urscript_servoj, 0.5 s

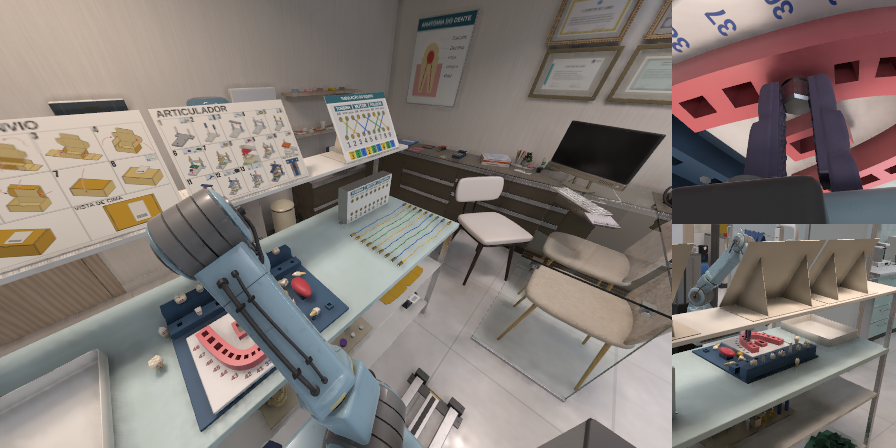R joints -25 35 -34 122 24 39 66, 484 -11 71, 0 -1 -100, -94 33 0, 13. Torso joints 509. Base. Camera 5 124 696, 61 -57 -56, -68 -73 0
servoj([-0.4286, 0.6058, -0.5854, 2.1220, 0.4201, 0.6720, 1.1544])
rq_move(207)
set_torso([0.509])
set_base([0.000, 0.000, 0.0000])

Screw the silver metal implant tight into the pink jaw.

servoj([-0.6061, 0.6896, -0.8504, 2.1410, 0.6425, 0.7903, 1.7999])
rq_move(255)
